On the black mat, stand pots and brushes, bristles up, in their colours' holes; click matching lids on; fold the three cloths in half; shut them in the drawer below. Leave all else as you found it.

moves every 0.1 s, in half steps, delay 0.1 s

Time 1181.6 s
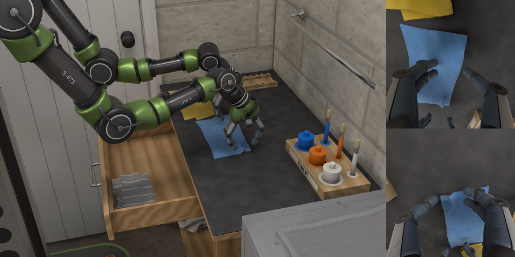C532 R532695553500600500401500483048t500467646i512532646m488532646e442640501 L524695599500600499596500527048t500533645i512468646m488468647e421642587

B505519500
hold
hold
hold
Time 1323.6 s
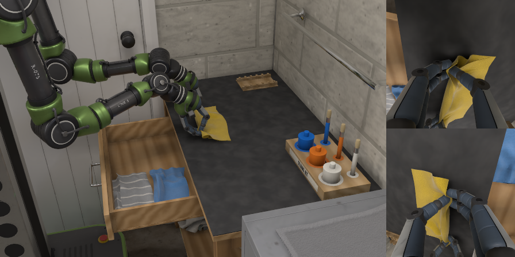C532 R495700578527596506408528472000t500490643i512502645m488501646e400651512 L490702619517599503594483528000t500505645i512494647m488494647e377651613

R453498504 L454484500502498490500
R448498504499502502500 L447484502502498490500
R446498505502504501500 L445488503503500493500
R446498505 L444494505502500494500
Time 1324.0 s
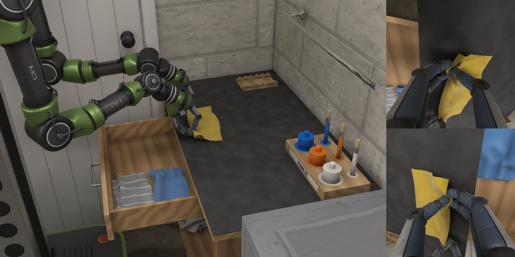C532 R488700579527596506408527472000t500490643i512502645m488501646e397651510 L483700620522598504593478529000t500505645i512494647m488494647e369651613

R448498506502504501500 L445496507502500494500
R446500503 L445498507
R447502502501504498500 L444500505502500496500
R446504499 L444502500502500494500
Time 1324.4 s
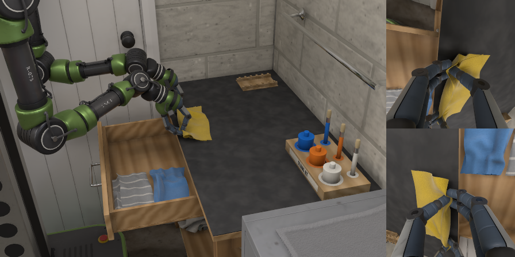C532 R478700580527596506407527475000t500490643i512502645m488501646e392651505 L472700621525597505592475529000t500505645i512494647m488494647e356651613

R447506497501504498500 L442504497500500494500
R448510495501502498500 L443508496500500494500
R451518492502502496500 L448512495
R456528492502502496500 L451522492502500496500
